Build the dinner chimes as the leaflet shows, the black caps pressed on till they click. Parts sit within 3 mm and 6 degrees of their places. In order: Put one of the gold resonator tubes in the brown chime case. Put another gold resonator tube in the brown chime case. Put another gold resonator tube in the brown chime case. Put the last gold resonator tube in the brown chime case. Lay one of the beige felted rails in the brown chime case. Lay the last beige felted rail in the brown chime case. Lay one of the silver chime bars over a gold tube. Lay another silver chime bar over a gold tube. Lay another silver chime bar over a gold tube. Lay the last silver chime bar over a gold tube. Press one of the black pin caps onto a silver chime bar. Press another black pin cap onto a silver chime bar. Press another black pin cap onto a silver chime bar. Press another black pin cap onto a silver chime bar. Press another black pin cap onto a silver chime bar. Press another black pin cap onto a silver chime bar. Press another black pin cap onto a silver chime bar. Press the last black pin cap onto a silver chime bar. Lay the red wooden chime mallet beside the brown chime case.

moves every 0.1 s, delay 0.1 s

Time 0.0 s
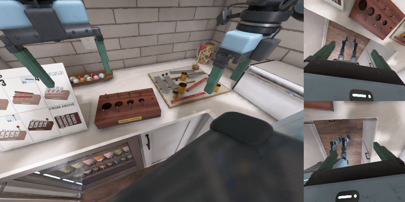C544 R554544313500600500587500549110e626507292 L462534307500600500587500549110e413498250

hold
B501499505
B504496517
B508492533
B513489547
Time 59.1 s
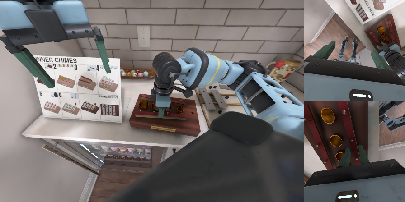C544 R515588325500600500490500400033e590548333 L462534307500600500587500549110e413498250

R541479519500501500500
R552492525500502500500
R557502527500502500500
R557505528500502500500
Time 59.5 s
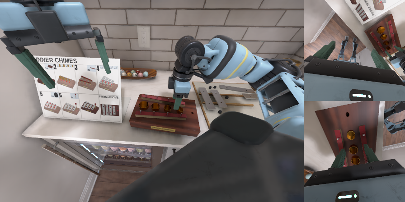C544 R536583334499600500488500401056e611546322 L461534307500600500587500549110e413498250

R556505528500503499500
R556504527500503499500
R557504527500502500500
R557505528501502500500
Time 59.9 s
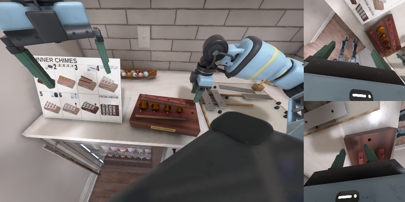C544 R562585346499600499484499401056e627544307 L462534307500600500587500549110e413498250

R557505528501503499500
R556505528500503499500
R557504528500503500500e511499484
R557504528e508500488
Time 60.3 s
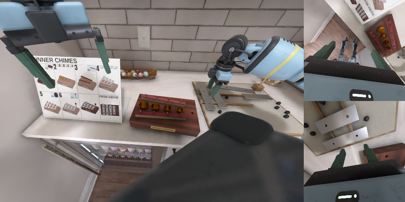C544 R588587358500600499480499402056e634542297 L462534307500600500587500549110e413498250

R557504529501502499500e504501494
R556504529501503499500
R556506528500503499500
R556505529501503500500
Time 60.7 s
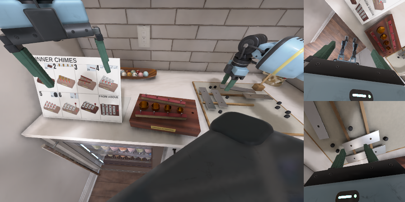C544 R614588369500600499476499403056e634542296 L462534307500600500587500549110e413498250

R555505528501502500500
R552504527501502499500
R547504525
R540505522500502499500
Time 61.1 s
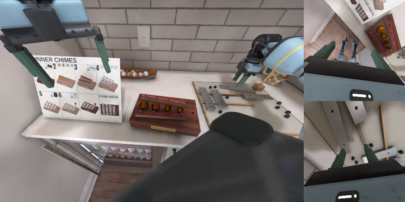C544 R638590380499600500473499404056e629544304 L462534307500600500587500549110e413498250

R531507518
R518512512
R509514506
R503508503
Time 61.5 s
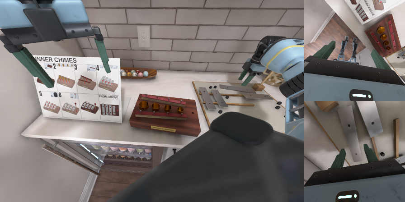C544 R648595384500600499472499404056e622546312 L462534307500600500587500549110e413498250

hold
R499500501
hold
hold
R500510500
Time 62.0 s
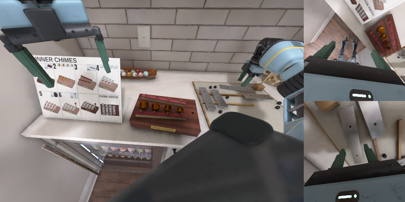C544 R648595385500600499472500404056e622546313 L462534307500600500587500549110e413498250

R500519500500501500500
R501520500499501499500
R500518500
R499516501
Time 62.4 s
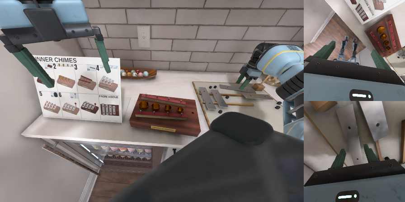C544 R648603385501600499471499404056e621549313 L462534307500600500587500549110e413498250

R500513500
R501507500
hold
R500500500
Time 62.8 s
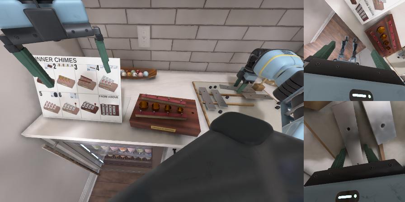C544 R648607385501600499471499404056e621550313 L462534307500600500587500549110e413498250

hold
R500500500500500500477
hold
hold
hold
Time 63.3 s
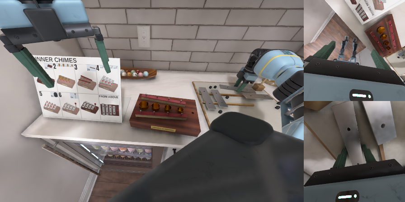C544 R648607385501600499471499404042e621550313 L462534307500600500587500549110e413498250

R500498500
R500486500
R500470500
R500452499
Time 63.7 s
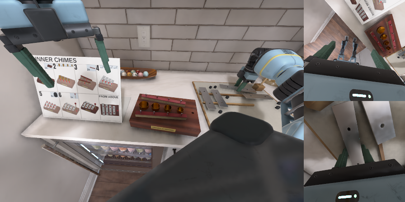C544 R648603385501600499471499404042e621548313 L462534307500600500587500549110e413498250

R497444498
R484456495500498500500
R471473491500495500500
R462483487499492500500
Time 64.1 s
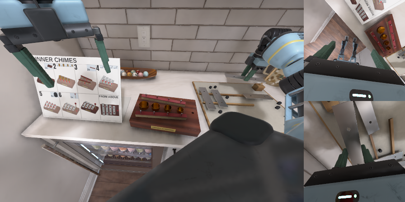C544 R643583383501600499473500404042e624544310 L462534307500600500587500549110e413498250

R452491484499487500500
R443498482500482501500
R438501480499479501500
R436501479499479501500
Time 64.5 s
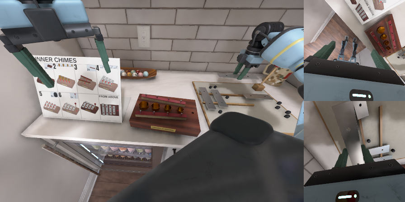C544 R622580377502600500495500400042e630543303 L462534307500600500587500549110e413498250

R436500479499479501500
R437500480499479501500
R437501480499479501500
R436501480499479501500
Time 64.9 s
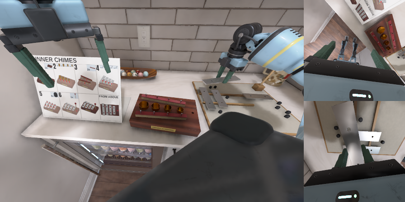C544 R594580369502600500526499404042e629544304 L462534307500600500587500549110e413498250

R436501479499478501500
R437501480499478500500e481503522
R437500480500479500500
R437499480500479501500
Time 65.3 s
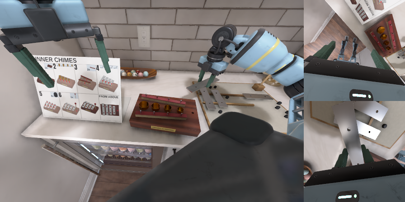C544 R566580361502600500556499417042e620546314 L462534307500600500587500549110e413498250

R438500480499479501500
R438500481499479500500
R438500481500479500500e457502527
R439500480500480501500e455494524
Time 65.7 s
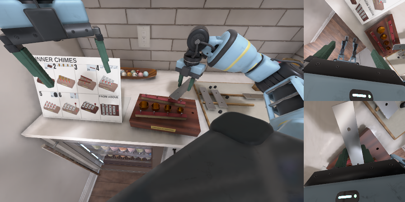C544 R538580353502600499579498439042e603548327 L462534307500600500587500549110e413498250

R439499480500480501500e454489521
R439500481500480500500e450488519
R442499482500480501500e452488514
R448500484500483501500e455488510
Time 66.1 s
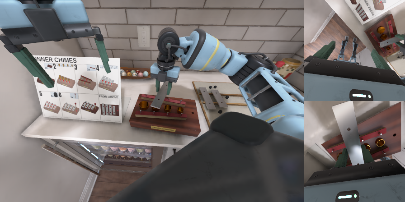C544 R511580345502600500594498467042e582543336 L462534307500600500587500549110e413498250

R461501488500489501500e464491506
R474506491499495500500e476498503
R484510495500498501500
R492515497
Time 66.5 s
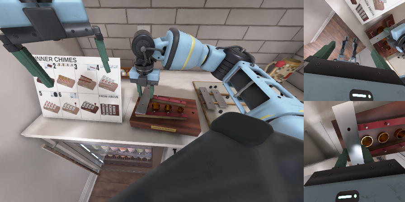C544 R495582341501600500598499481042e570541338 L462533307500600500587500549110e413498250

R498510499
hold
hold
R500500500
